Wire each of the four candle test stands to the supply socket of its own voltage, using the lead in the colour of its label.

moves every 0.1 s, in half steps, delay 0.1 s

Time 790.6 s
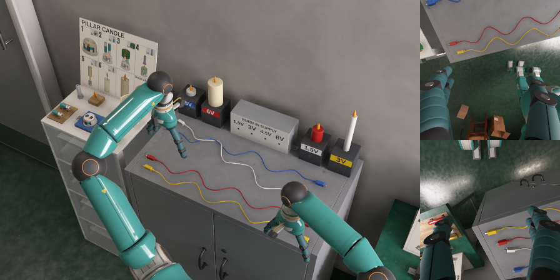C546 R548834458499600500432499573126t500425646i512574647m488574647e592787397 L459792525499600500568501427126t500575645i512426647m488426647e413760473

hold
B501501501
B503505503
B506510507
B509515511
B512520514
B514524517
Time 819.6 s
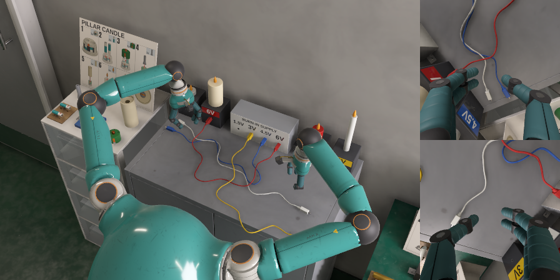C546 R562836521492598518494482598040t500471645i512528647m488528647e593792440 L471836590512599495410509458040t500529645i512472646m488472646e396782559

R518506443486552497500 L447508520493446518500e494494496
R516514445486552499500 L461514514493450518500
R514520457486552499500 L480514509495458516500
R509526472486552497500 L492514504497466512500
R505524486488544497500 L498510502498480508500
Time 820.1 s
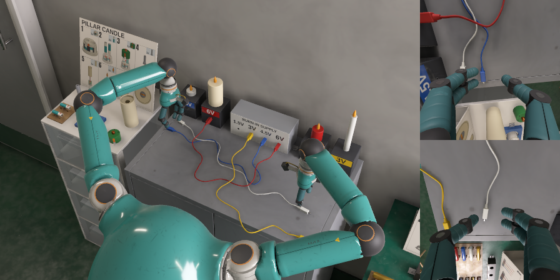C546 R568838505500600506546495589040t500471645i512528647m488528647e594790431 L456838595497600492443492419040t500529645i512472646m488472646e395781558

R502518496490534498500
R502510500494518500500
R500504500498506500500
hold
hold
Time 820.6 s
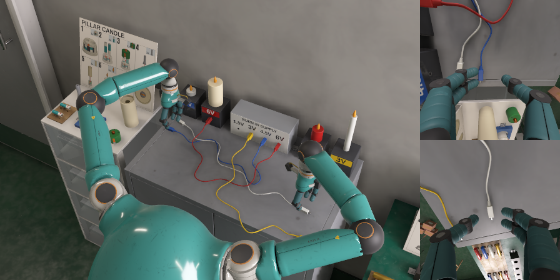C546 R568842503502600498567500574040t500471645i512528647m488528647e594791433 L455839595494599491450489414040t500529645i512472646m488472646e396782559

Lt500505500i500495500m500495500
L500502500t500513500i500487500m500487500
L500504500t500521500i500479500m500479500
L500504500t500525500i500474500m500474500
L500504500t500527500i500475500m500475500
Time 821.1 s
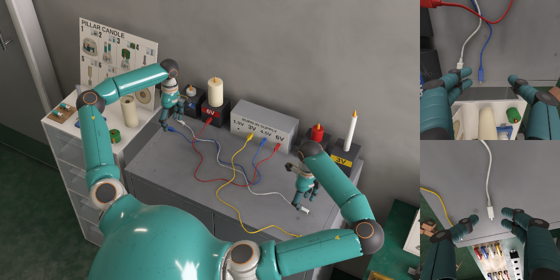C546 R568842503502600498567500574040t500471645i512528647m488528647e594791433 L456840595494599491450489414071t500545645i512456647m488456647e396782559

L500504500t500524501i500475500m500475500
L502508504t500515501
L506512508i500490499m500490499
L508516510t500505499i500497500
L508518508t500503499m500499500
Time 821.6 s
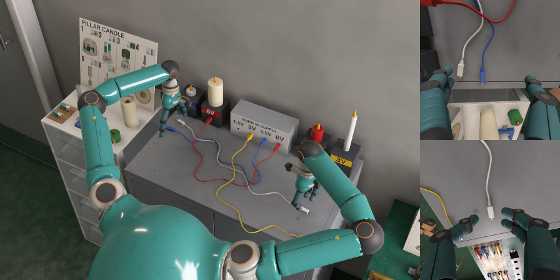C546 R568842503502600498567500574040t500471645i512528647m488528647e594791433 L456842596494599491450489414126t500573647i512427647m488427647e397783560

L506522506500500498500
L504522504
L502524504
L502522502
L500518500
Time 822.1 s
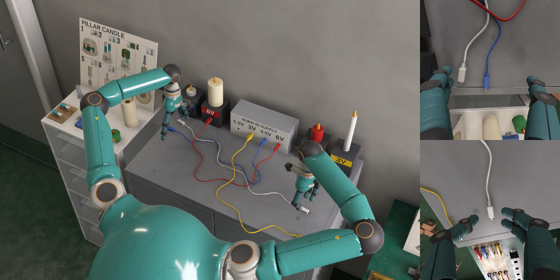C546 R568842503502600498567500574040t500471645i512528647m488528647e594791433 L457847598495599491450489414126t500576645i512426647m488426647e398785561

L498510498
L496504496
L494502490
L493500486
L493500486
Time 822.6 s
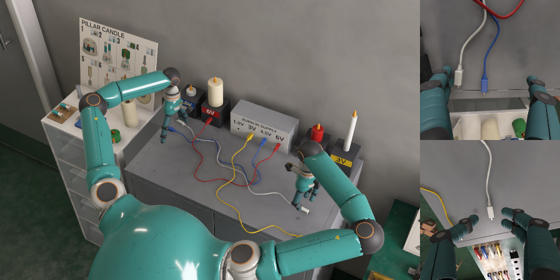C546 R568842503502600498567500574040t500471645i512528647m488528647e594791433 L457850596495599491450489414126t500576645i512426647m488426647e397786561

L493500488
L494498490
L496488494e494488494
L500476500
L502464502
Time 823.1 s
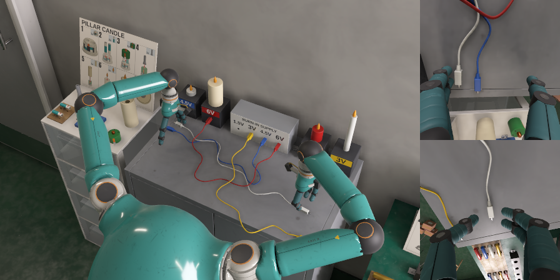C546 R568842503502600498567500574040t500471645i512528647m488528647e594791433 L455848594495599491450490414126t500576645i512426647m488426647e394785560

L500462500
L500474500
hold
hold
L500500500
L500500502t500495500i500504500m500504500
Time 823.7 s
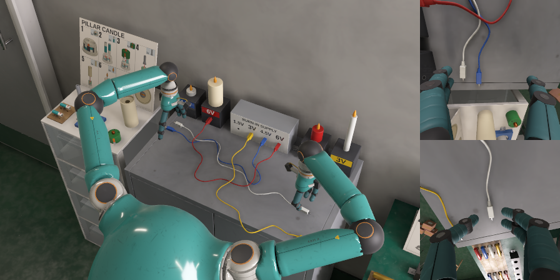C546 R568842503502600498567500574040t500471645i512528647m488528647e594790433 L455842594495599491450490414126t500576645i512426647m488426647e395783559

L504502508502502500500t500487500i500512500m500512500
L509504514506504498500m500511500
L513504521508506498500t500490499i500510499m500510499
L513502523508508498500t500493499i500510499m500510499
L515504523508508496500t500494500i500511500m500511500
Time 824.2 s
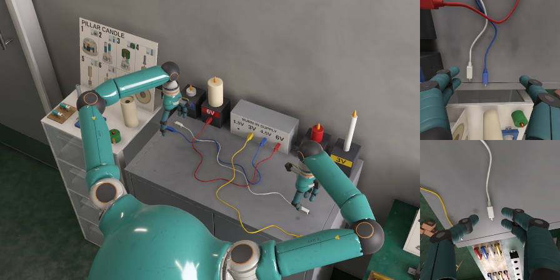C546 R568842503502600498567500574040t500471645i512528647m488528647e594790433 L457843597496600495447493415103t500561645i512440647m488440647e396783559

L515504525508508496500t500495500i500512500m500512500
L513504525508508498500t500494500i500512500m500513500
L513502521506506498500t500493500i500512500m500512500
L507500512t500492500i500511500m500511500
Lt500491500i500505500m500505500
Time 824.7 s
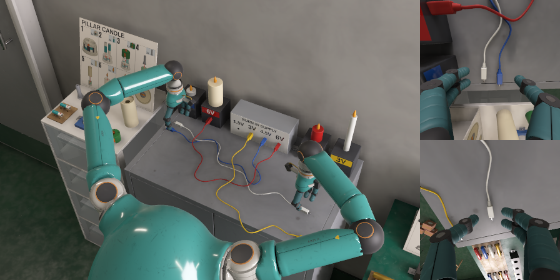C546 R568842503502600498567500574040t500471645i512528647m488528647e594790433 L461844603498600501441500419076t500552645i512458647m488458647e400784561

L500500500502500500500t500491500i500505500m500505500
Lt500491500
Lt500501500i500502500m500502500
Lt500493499i500508499m500507499
R500502500t500504500i500495500m500495500 L500500502t500496500i500504500m500504500
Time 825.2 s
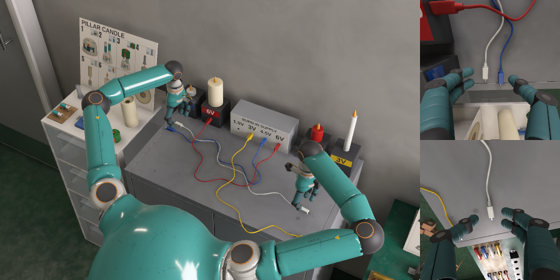C546 R568842503502600498567500574040t500471645i512528647m488528647e594790433 L461844604498600502441500419061t500542645i512464647m488464647e400784561

R500510500498496502500t500505500i500494500 L502504506502498498500t500495500i500505500m500505500
R500520502498490502500t500505500i500494500m500495500 L504510508502498496500t500495500i500504500m500504500
R500526504498488502500t500505500i500494500m500495500 L504510508502498496500t500495500i500505500m500505500
R500528502498490504500t500505500i500494500m500495500 L502508506t500495500i500505500m500505500
R500528500498492504500t500505500i500494500m500495500 L502510504502500500500t500495500i500505500m500504500
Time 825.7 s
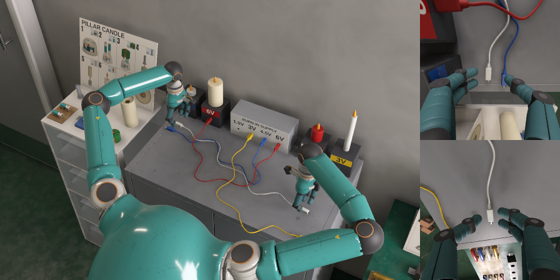C546 R568847503501600497562502578026t500478645i512520647m488521647e594792434 L462845605500600504442503418044t500534645i512472646m488472646e400785561

R500524500t500505500i500494500m500494500 L502516504t500495500i500504500m500504500e502496498
R500518500t500505500i500494500m500495500 L502522502t500495500i500505500m500504500e504498500
R500512500t500505500i500494500m500494500 L502522502t500495500i500504500m500504500e502506502
Rt500505500i500494499m500494499 L502522502t500495500i500504500m500504500
Rt500502500i500494500m500494500 L502520504t500496500i500504500m500504500
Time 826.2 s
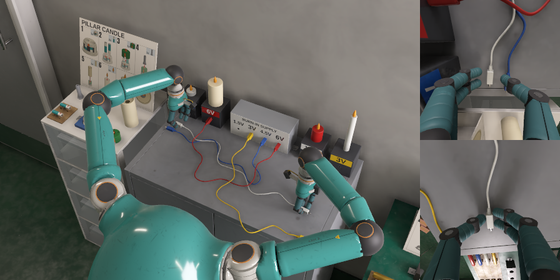C546 R568852503500600496560503580011t500485646i512512647m488514647e595794434 L462850606500600504442503418031t500526645i512479646m488478646e400785561

Rt500505498i500495498m500496498 L502516504t500496500i500504500m500504500
Rt500517492i500487494m500488494 L502510502t500496500i500504500m500504500
Rt500527485i500480490m500480490 L500504500t500496500i500504500m500504500
Rt500529483i500478489m500479489 L498500498t500496500i500504500m500504500
R500502500i500478489m500479490 L498500498t500496500i500504500m500504500
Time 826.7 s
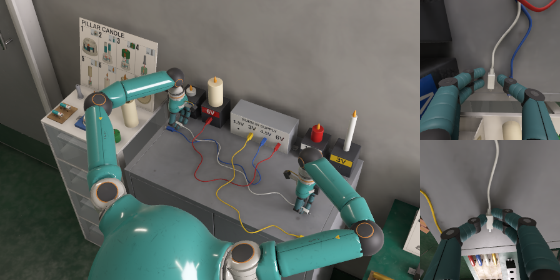C546 R568852503500600496560503580006t500488645i512510646m488511646e595794434 L462853606500600504442503418019t500520645i512484646m488483646e401787562

Rm500478489 Lt500496500i500504500m500504500
R500496500t500526485 Lt500496500i500504500m500504500
R500486502500498500500 Lt500496500i500505500m500504500
R502472506504486500500t500524487i500479490m500480491e496484498 Lt500501500i500505500m500505500
R501462512508470500500t500518491i500483492m500484493 Lt500495498i500504498m500504498
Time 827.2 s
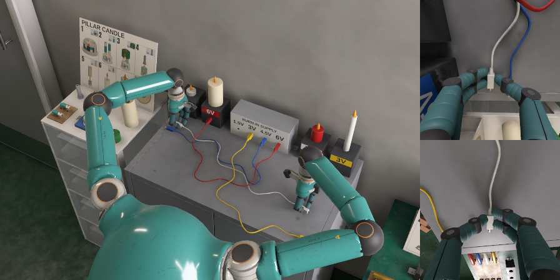C546 R568850504500600497558503581005t500488644i512510646m488511646e595794435 L462853606500600504442503418010t500516646i512489647m488488647e400787562

R503462522512456503500m500485493 Lt500483492i500511494m500511494
R505468534514448503500i500484492 Lt500472485i500518490m500518490
R504480542516444503500 L500494498t500472484i500520489m500520490
R504490548516442503500 L498486498500502500500
R506498548516444503500 L496472496502512496500
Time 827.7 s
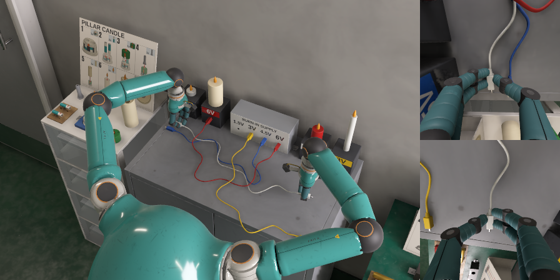C546 R569842511497600507523494597006t500488644i512511646m488511646e594792435 L462853606500600504442503418005t500513644i512491645m488490645e400786562

R506502550516442503500 L496458492502526492500i500520490
R506504550516442503500 L503442484502538490500
R506502550516442503500e499510520 L517434475503546488500
R508504550516442503500e497508526 L542448464503550488500
R508502550516442503500 L562472455505552488500
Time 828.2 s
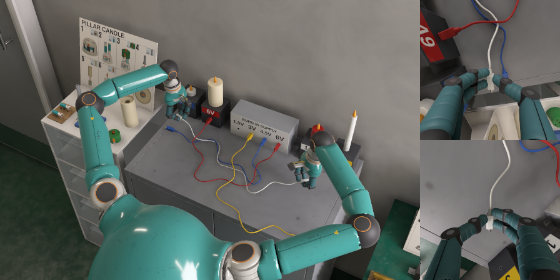C546 R570842526486597518466478591006t500488644i512511646m488511646e594795441 L465839602510599505421511440004t500512644i512491645m488490646e395784559

R512504551516444503500 L574492451503552488500e522494503
R514504551518444503500 L578500451503550486500
R514506549518442503500 L580502453503550486500
R516506547516444503500 L578504453503550486500
R516506539514452501500 L578504453505550486500
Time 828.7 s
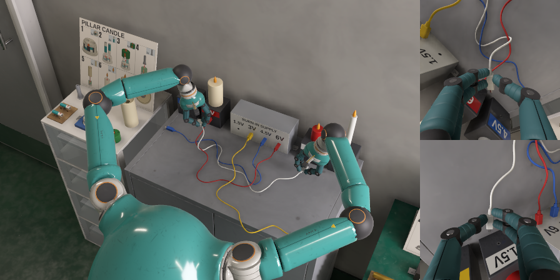C546 R573844539472594522426465557006t500488644i512511646m488511646e593800451 L485837589523597500404522484004t500512644i512491645m488490646e401783561

R513506527510462500500 L578504453505550486500e544506508
R507504516506478500500 L578508459503550486500e548510508
R506502510 L575512471503550486500e554520510
L562524491505550486500e546528510
L546530508505548486500
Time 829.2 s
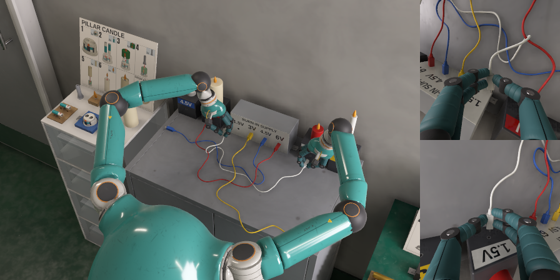C546 R576845545466592521415461536006t500488644i512511646m488511646e590804458 L506840578532594489411534530004t500512644i512491645m488490646e414786563

L529526515503542488500
L515520515502532492500
L507514512502518494500
L504508506
hold
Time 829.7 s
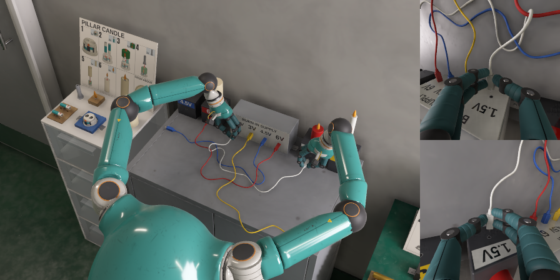C546 R576845545467592521415461536006t500488644i512511646m488511646e590804458 L512845581535592481426539555004t500512644i512491645m488490646e421794565

L500502502
hold
hold
R502498504500504500500 L504498502500502500500
R504498506500506500500 L506496504
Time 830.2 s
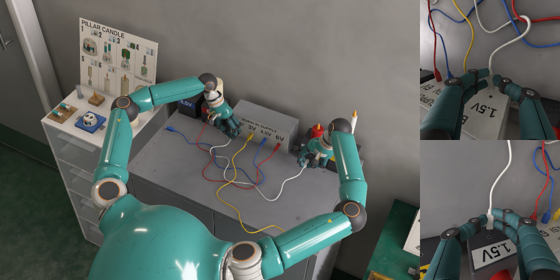C546 R576845545467592521416461537006t500488644i512511646m488511646e590804458 L512846581535592481426539555004t500512644i512491645m488490646e422794565

R506498510 L506498506502502500500
R506500510 L504500506
R506500510 L504500506
R506498510 L504500508
R506498510 L506500510
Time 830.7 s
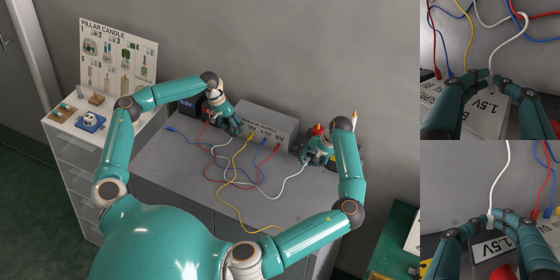C546 R577844547467592521416461539006t500488644i512511646m488511646e590804460 L514845583535592482427539556004t500512644i512491645m488490646e424795565

R505500512t500518492i500483492m500484493 L507500512
R509500514t500519491i500481491m500483492 L507500512
R511500517t500522489i500479490m500481491 L509498516
R513500521t500525486i500477488m500479489 L511498518
R515502523t500526485i500476487m500478489 L513500523
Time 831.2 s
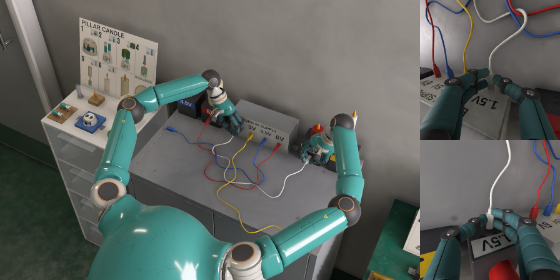C546 R578844549467592520416461538006t500488644i512511646m488511646e588804464 L515845585534592481427539556004t500512644i512491645m488490646e427796565

hold
Rt500527484i500477488
R508500510 L504498508
R504502504 L500498502
R502502500 L498500498
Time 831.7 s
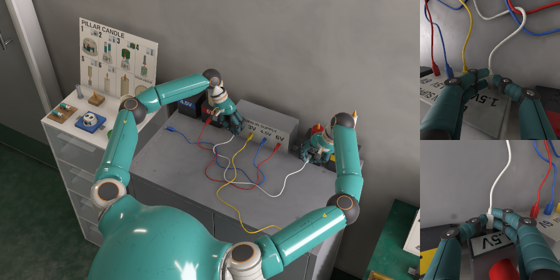C546 R579844550467592520416461538005t500488644i512511646m488511646e587804465 L515845586534592481427539556004t500512644i512491646m488490646e428796565

R500500498 L498498496
R500500498 L498498496
L498498496
Rt500521489i500482492m500482492
Rt500518491i500484493m500484493
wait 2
R500500498e500492498
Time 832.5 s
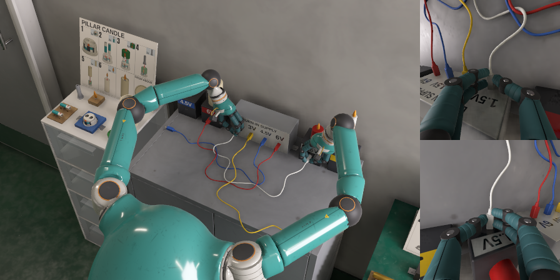C546 R579844550467592521416461539006t500488644i512511646m488511646e588804463 L515846586535592482427539556004t500512644i512491645m488490646e426796565

R500500496
hold
Rt500520490i500483492m500483492
Rt500523488i500481491m500481491
Rt500525486i500479489m500478489
Rt500513494i500489495m500489495 Lt500478488i500517491m500518491
R500500498t500499500i500500501m500500501 L498498498t500492496i500503497m500504497
Rt500498500i500502500m500501500 Lt500510501i500487501m500488500
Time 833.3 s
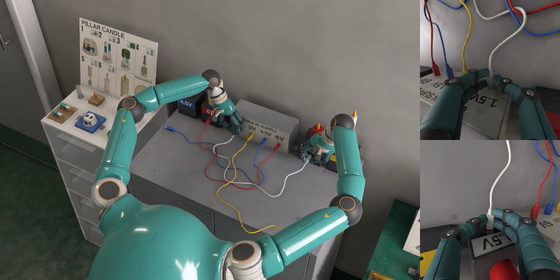C546 R579844550467592522416461539006t500488644i512511646m488512646e588803463 L515846586535592482427539556005t500512644i512491645m488490646e426796565

R500500500t500497500i500502500m500502500 L500498498t500516502i500482501m500483501
R500496496t500497500i500503499m500503499 L496494496t500518502i500481501m500482501
R501490488t500492500i500509499m500509499 L490488494t500510501i500490500m500490500e490488498
R497480476t500487501i500515500m500514500 L481480487i500496500m500497500e478482499
R494472464i500512500 L469470483e464478498
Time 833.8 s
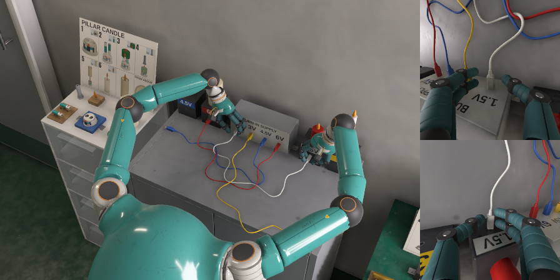C546 R579843549467592521416461539016t500483644i512515646m488516646e589803462 L514844585535592482427539556040t500529645i512472646m488472647e425795565

R490468448498506500500m500507500 L455468484498494502500t500499500
R487464431494520500500t500497500i500503500 L442464490498482506500
R484478417490534500500 L432478499496466510500
R482486413488544499500t500499500 L429486511495454512500
R480496411486550497500 L429494521493448514500
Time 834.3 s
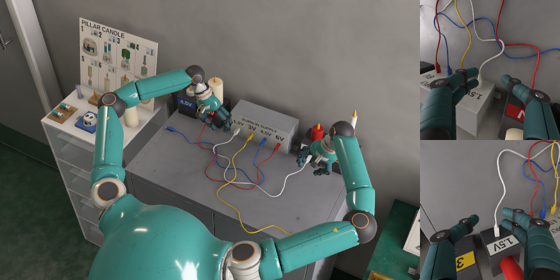C546 R576835531472593523425464555039t500472645i512528646m488528646e594798446 L499836583534593487416536541039t500529645i512472646m488472647e412789564

R478500411484552497500 L431498525493448516500e455478486
R478502413484550497500 L431500527495448516500
R480502413484552497500e495476428 L431500527495446516500
R480502413484552497500 L431502527495446516500
R480500413484552499500 L431500527495448514500
